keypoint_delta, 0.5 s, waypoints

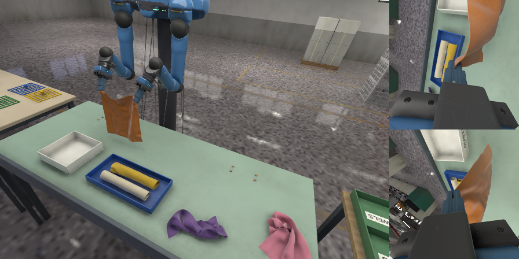R -515 495 1046, -3 75 -66, 42 61 68, 2. L -282 497 937, -43 77 -47, 28 61 74, 2. Base. Camera 824, 5 58 81, 100 -8 0

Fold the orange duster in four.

R508517544516501500514494494 L500513549538503479539509487 B500500500
